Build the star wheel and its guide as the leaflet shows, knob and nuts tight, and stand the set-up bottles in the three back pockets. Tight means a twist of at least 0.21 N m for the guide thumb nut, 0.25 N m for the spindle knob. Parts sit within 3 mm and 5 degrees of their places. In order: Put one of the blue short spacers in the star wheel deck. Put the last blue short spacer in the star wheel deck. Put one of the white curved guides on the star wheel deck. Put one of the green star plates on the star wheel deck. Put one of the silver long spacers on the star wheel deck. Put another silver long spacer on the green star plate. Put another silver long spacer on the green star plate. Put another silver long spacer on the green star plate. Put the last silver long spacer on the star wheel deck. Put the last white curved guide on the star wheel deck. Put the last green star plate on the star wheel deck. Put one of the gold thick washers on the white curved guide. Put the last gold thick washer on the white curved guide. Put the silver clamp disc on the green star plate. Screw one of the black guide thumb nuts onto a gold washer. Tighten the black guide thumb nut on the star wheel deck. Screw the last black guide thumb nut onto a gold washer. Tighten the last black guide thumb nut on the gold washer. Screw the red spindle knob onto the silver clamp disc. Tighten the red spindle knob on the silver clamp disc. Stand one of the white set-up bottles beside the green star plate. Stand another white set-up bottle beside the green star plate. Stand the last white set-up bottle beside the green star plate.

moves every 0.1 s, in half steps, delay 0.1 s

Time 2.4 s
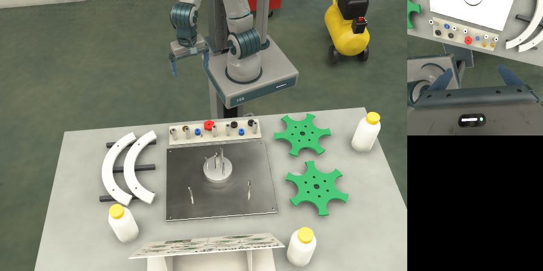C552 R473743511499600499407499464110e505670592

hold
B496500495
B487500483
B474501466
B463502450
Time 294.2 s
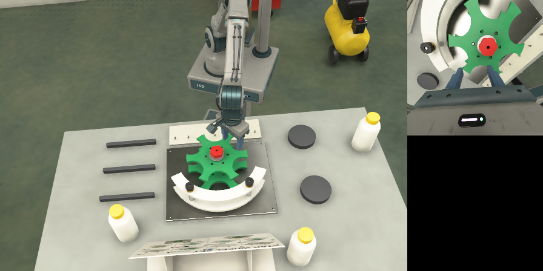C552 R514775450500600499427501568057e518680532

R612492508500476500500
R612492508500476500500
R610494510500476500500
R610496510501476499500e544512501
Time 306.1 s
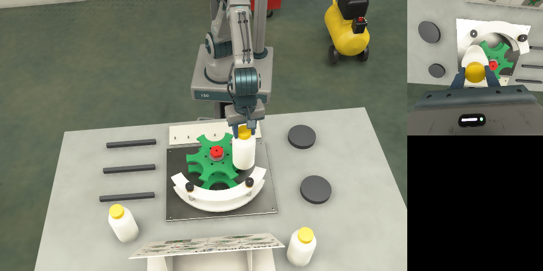C552 R517747437500600500402500479044e514677525

R501534501
R501532501
R499520501
R499516501
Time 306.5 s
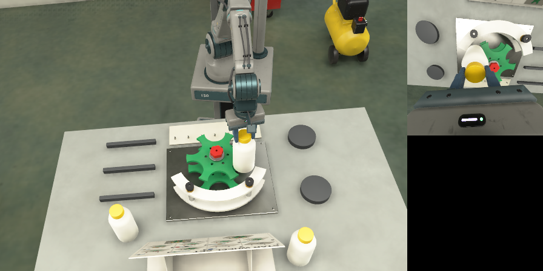C552 R517753437500600499402500479044e514678524

R500516500
R500522500
R499528501
R499542501e510508490
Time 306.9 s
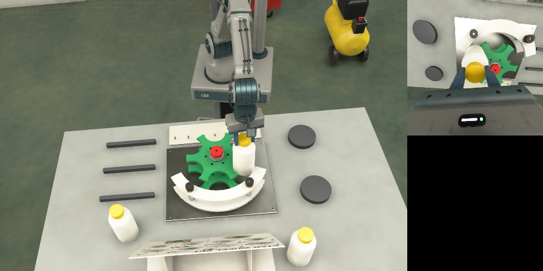C552 R517758437500600499402500479044e514678522

R501554501
R501560501
R499556501
R499546501
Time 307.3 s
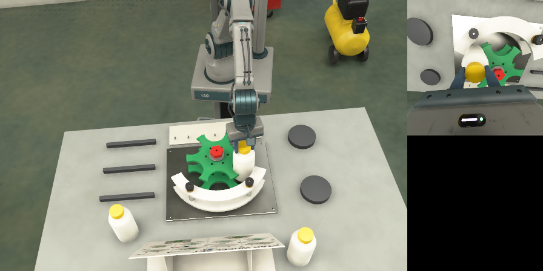C552 R517769437500600499402500478044e516680520

R501536501
R501524501
R499512501
hold
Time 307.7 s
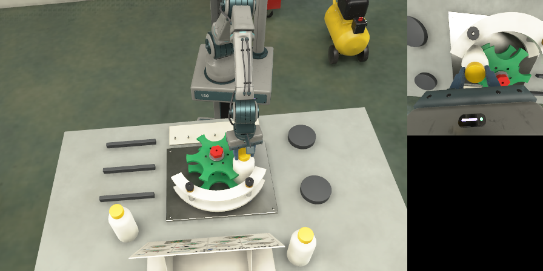C552 R517778437500600500402500479044e517682517

hold
hold
R500502500500500500514
R500502500500500500512
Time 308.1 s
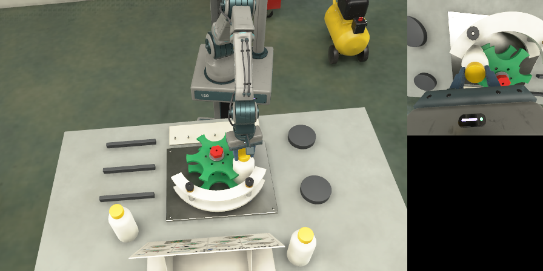C552 R517779437500600499402500478044e516682517

hold
hold
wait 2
R499474501
R500450497500500500530
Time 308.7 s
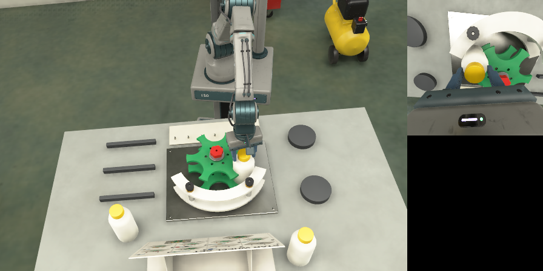C552 R517779437500600499402500478056e517682517

R510442481493500499500
R523454459489500497500
R539470432482500496500
R550486412474500495500
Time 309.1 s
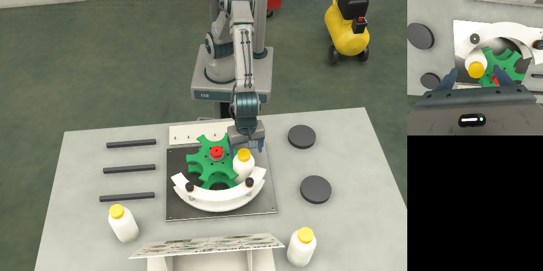C552 R520767431501600493402500479086e517682518

R552496403470500493500
R552502400470502493500
R552504400470502493500
R554506402470500493500
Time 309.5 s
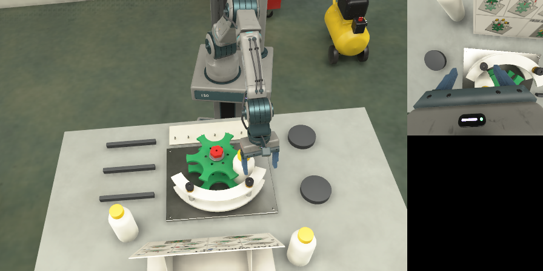C552 R530766413505597476402500479086e520687512

R554506402469500495500
R554506402469502495500
R554506402470502493500
R552506403470500493500
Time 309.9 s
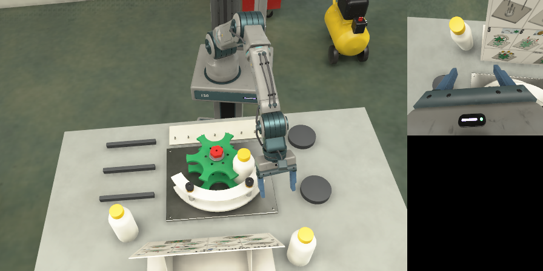C552 R542768392509589456402500480086e524696503

R551508402469500495500
R551508405469502495500
R546510419473502493500
R534510436479500496500
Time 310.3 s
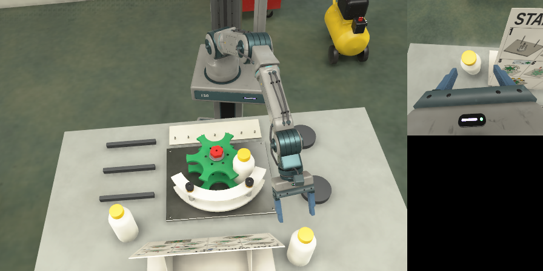C552 R553769372512578438402500481086e529710493

R519508460486500497500
R510506479
R503500491496500499500
hold
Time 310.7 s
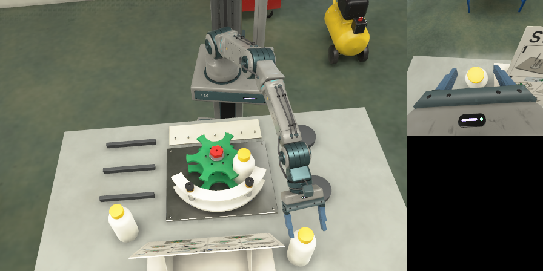C552 R558771362514571431402500481086e531719488

R500500500
hold
hold
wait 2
R499520501
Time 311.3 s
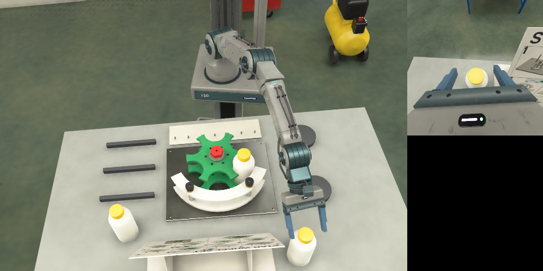C552 R558771362514570430402500481086e531719488

R499538501
R500540500
R500530500
R500520503
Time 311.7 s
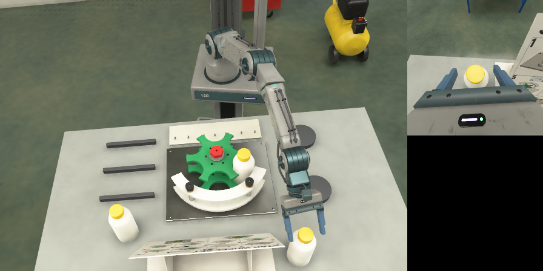C552 R558777362514570430402500481086e531721488

R499514501
R500506500
hold
hold
